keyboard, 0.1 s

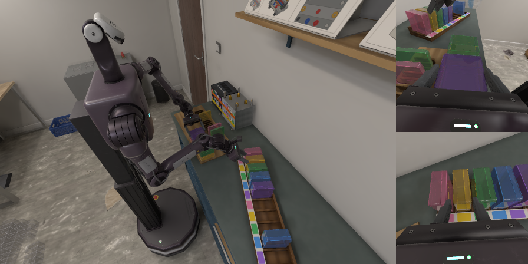R 186 822 645, 72 70 1, 1 0 -100, 45. L -90 846 909, 36 40 -84, -92 0 -39, 98. Base. Camera 943, -7 68 73, 100 10 0

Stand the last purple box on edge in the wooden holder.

R> a15 r10 w1 k2 q3 l3 z14 L> a1 f3 s1 x9
